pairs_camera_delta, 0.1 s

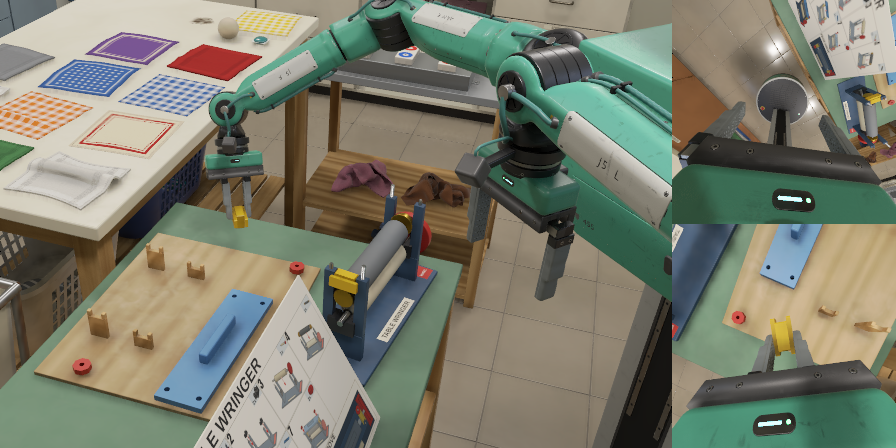R -199 -24 1593, 7 98 17, -97 11 -24, 27. L 194 38 875, -4 83 55, -48 -50 72, 110. Base. Camera 999, 4 -83 -55

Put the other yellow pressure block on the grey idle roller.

R: position x=+30 y=-26 z=-20 rotation rx=+0.2 ry=-3.5 rz=-2.4 grip=-27 | L: position x=+0 y=+0 z=+0 rotation rx=+0.0 ry=-0.1 rz=+0.1 | base forward=+0 left=+0 turn_left=+0.0
